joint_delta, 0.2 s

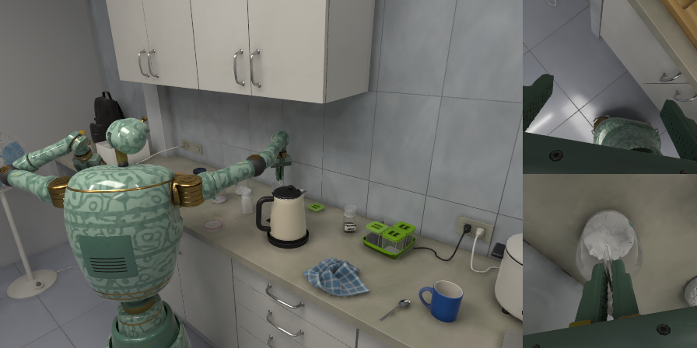R joints 103 52 -82 36 -133 116 105, 578 -573 129, 7 3 -100, -35 94 0, 7. L joints 105 72 -59 141 -130 127 23, 382 280 237, 43 0 -90, -1 -100 0, 110. Torso joints 278. Base. Camera -1088 -578 818, 93 5 -37, 5 -100 -3

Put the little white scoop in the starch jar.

R457503521507519457523493 B500500500
